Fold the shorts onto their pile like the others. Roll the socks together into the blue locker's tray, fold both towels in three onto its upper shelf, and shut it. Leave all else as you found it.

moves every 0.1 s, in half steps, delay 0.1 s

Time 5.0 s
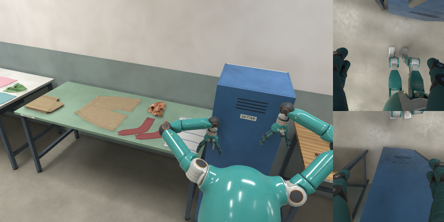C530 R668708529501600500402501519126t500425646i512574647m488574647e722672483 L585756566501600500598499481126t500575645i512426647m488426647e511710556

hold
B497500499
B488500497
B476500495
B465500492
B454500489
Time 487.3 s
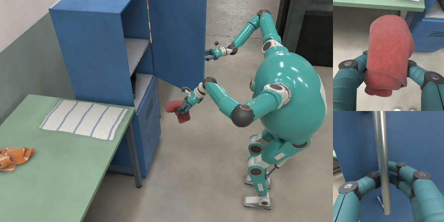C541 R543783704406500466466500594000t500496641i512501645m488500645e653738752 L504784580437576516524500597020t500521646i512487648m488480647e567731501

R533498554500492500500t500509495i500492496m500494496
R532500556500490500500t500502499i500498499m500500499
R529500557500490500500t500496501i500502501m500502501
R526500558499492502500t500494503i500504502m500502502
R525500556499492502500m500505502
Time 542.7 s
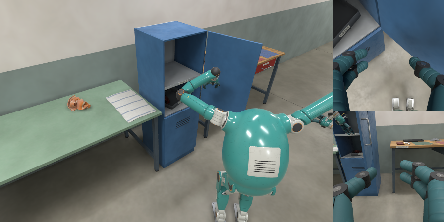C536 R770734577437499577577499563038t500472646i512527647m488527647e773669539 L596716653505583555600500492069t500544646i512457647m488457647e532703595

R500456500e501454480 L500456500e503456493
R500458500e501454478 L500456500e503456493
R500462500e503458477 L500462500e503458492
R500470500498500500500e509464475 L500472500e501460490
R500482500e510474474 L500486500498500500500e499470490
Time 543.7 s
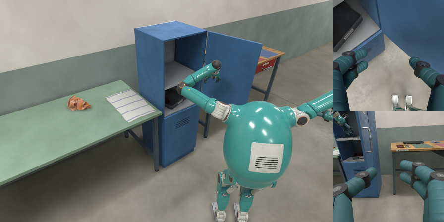C536 R770724577437500577577501563038t500472646i512527647m488527647e775656531 L596707653505584554600500492069t500544646i512457647m488457647e532690593

hold
hold
R494498501502498500500
R488496500504494499500
R482494499506488497500
R475492497510484497500e503500490
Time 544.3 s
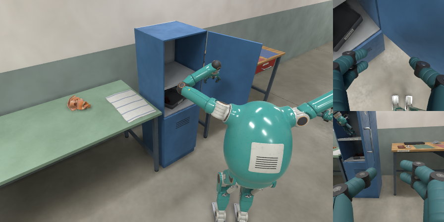C536 R768724577434499575575499566038t500472646i512527647m488527647e775656531 L596706653505584554600500492069t500544646i512457647m488457647e532690593

R469492498512482496500e504502485
R463492495513478494500e502502488
R458490492517474494500e502504488
R454488490521470493500e504504485
R452488487523468491500e506506485
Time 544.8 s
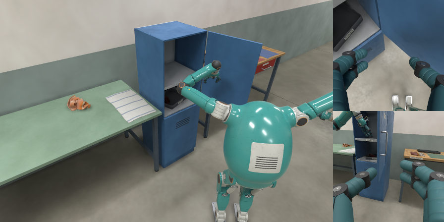C536 R756721574418492557557484580038t500472646i512527647m488527647e776657527 L596706653505584554600500492069t500544646i512457647m488457647e532690593

R451490481527466488500e506506485
R450490477531462488500e506510485
R452492474533458487500e506512485
R455496470536456485500e508512485
R459500467540454482500e508512485
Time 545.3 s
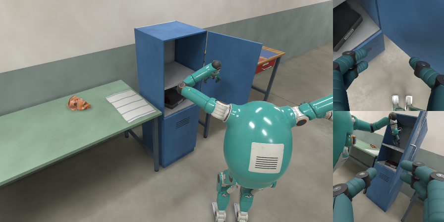C536 R743718567403491521523454586038t500472646i512527647m488527647e778660523 L596706653505584554600500492069t500544646i512457647m488457647e532690593

R465504467544452482500e508514485
R471510466546452481500e508518487
R479516467550450479500e508516489
R490522471551448479500e509516491
R499526480555448476500e509518495
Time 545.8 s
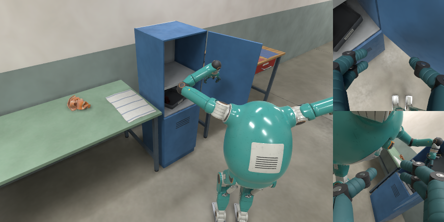C536 R736722557403508479481423561038t500472646i512527647m488527647e780664519 L596706653505584554600500492069t500544646i512457647m488457647e532690593

R508530489557448474500e507518495
R518532497557446474500e508518497
R528534510559446471500e508520501
R536530523561446471500e508518499
R542524537558448470500e507516503
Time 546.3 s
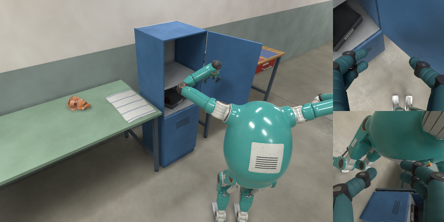C536 R742731556429550450446416494038t500472646i512527647m488527647e782669519 L596706653505584554600500492069t500544646i512457647m488457647e532690593

R546518552558448468500e507514507
R546510570560446469500e506512515
R533502590565432477500e506512531
R507498606565416487500e509518549
R483492609560406494500
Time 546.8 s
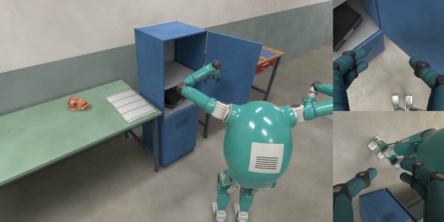C536 R753735576472589464455455423038t500472646i512527647m488527647e784673526 L596706653505584554600500492069t500544646i512457647m488457647e532690593

R469488607552406495500
R462480604548410493500
R458470601545412492500
R453464594541416488500e488494558
R450458586538420486500e484486555
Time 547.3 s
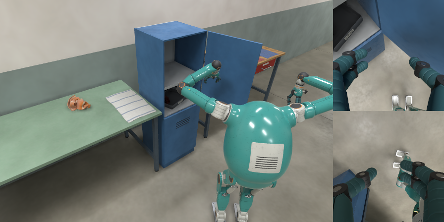C536 R743729608498600498541500409038t500472646i512527647m488527647e783674544 L597706653505584554600500492069t500544646i512457647m488457647e532690593

R447454580536426483500
R447454570534432481500
R446452562532436481500
R447450554528442482500e484486533
R450454547526450482500e484484529
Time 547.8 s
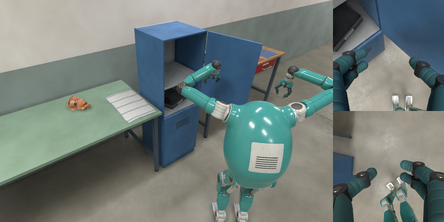C536 R730718626505596527586510449038t500472646i512527647m488527647e778671557 L596706653505584554600500492069t500544646i512457647m488457647e532690593

R455458539524456482500e483484525
R460464532520462485500e485486520
R465468525516468488500
R472474518513476490500
R480480513509484493500
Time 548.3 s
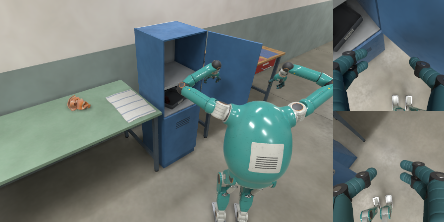C536 R719707635504589546599503485038t500472646i512527647m488527647e774667562 L596706653505584554600500492069t500544646i512457647m488457647e532690593

R487486508505490495500
R494494503504494497500
hold
hold
R500500500
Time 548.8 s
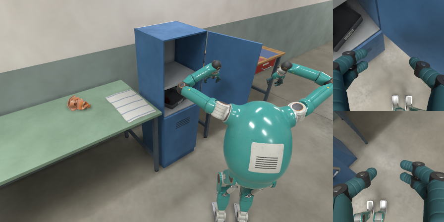C536 R716705637504587550600500492038t500472646i512527647m488527647e773667563 L596706653505584554600500492069t500544646i512457647m488457647e532690593

hold
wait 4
B497501501
B489504502
B477507504
B464511507
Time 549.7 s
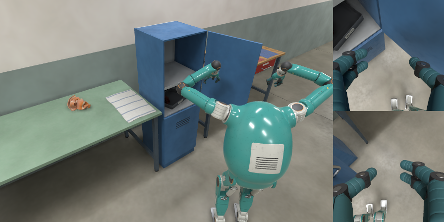C536 R714705634503587550600500493038t500472646i512527647m488527647e771667560 L594707649504584554600500492069t500544646i512457647m488457647e530690588

B453514509
B446516511
B442517512
B440518512
B441518511
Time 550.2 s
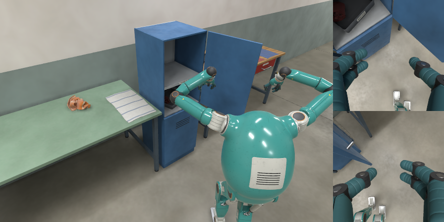C536 R698705607501587550600500497038t500472646i512527647m488527647e758667536 L578706617502584554600500497069t500544646i512457647m488457647e516690554

R500500498 B445516511
B450515510
B458513508
B468509506
B481505504
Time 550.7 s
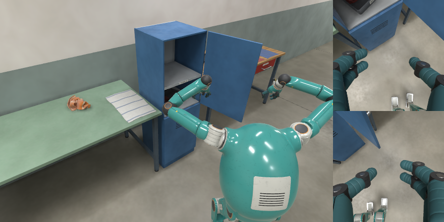C536 R685705583500586550600500500038t500472646i512527647m488527647e748667515 L564706589501584555600499500069t500544646i512457647m488457647e506690524

B493503502
hold
B502503501
B501506503
B501509505
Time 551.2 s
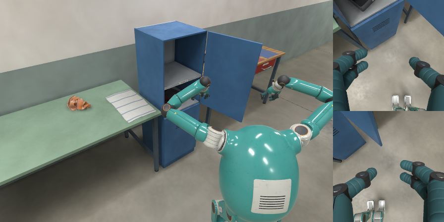C536 R682705583499587550600500501038t500472646i512527647m488527647e746667514 L562706588500584554600500501069t500544646i512457647m488457647e503690522

B501511506
B502514507
B502516508
L498500500 B503518509
B503520510
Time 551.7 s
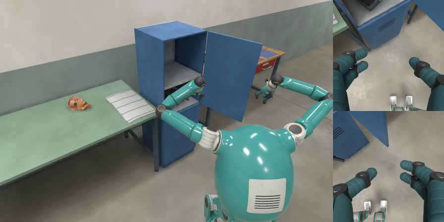C536 R670705585497587550600500504038t500472646i512527647m488527647e736667519 L549706587498584555600500504069t500544646i512457647m488457647e494690520

B503522512
B504524513
B505526514
B505528514
B505530515
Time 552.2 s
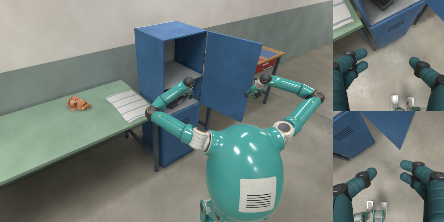C536 R649705590495587550600500510038t500472646i512527647m488527647e719667526 L528706585495584554600500509069t500544646i512457647m488457647e477690515

B505531516
B505532517
B505534518
B506536519
B506536519
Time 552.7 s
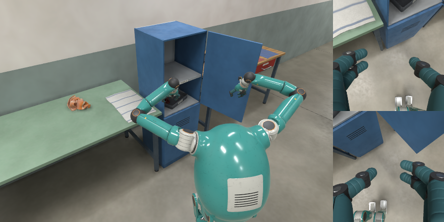C536 R624705593492587549599500516038t500472646i512527647m488527647e696667534 L503706581492584554599500515069t500544646i512457647m488457647e455690507

B506537519
B506538520
B506539520
B506540521
B506540521
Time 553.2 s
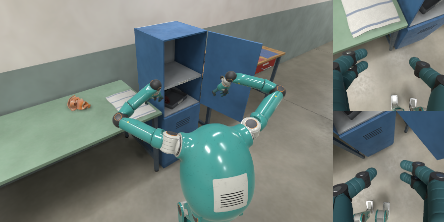C536 R588705595488587549597500524038t500472646i512527647m488527647e668667542 L469706573488584553597499523069t500544646i512457647m488457647e430690497

B507540521
B507540520
B506540521
B506540521
B506540521
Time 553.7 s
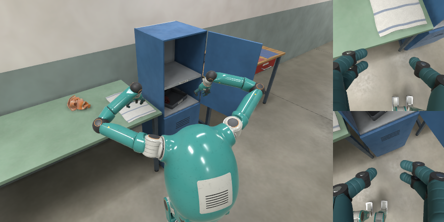C536 R555705594484587547595500532038t500472646i512527647m488527647e639667548 L438706563483584552595500531069t500544646i512457647m488457647e405690484

B506539520
B506538519
B506537519
B506536519
B506536519
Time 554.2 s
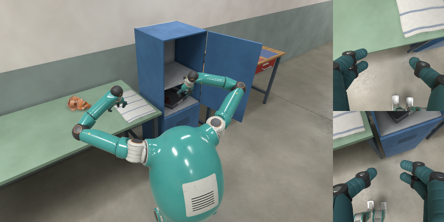C536 R524705592481587546592500538038t500472646i512527647m488527647e611667551 L410706551480584551593499538069t500544646i512457647m488457647e382690470

B506535518
B505533517
B505531516
B505529516
B505528515
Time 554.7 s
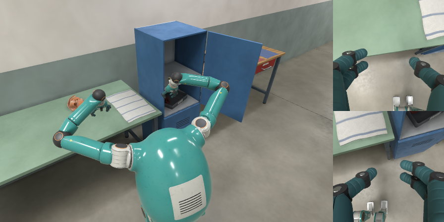C536 R501705588478587545590500544038t500472646i512527647m488527647e587667553 L389706541477584549590499543069t500544646i512457647m488457647e364690457

B504526513
B504524512
B504521512
B503519511
B503518509
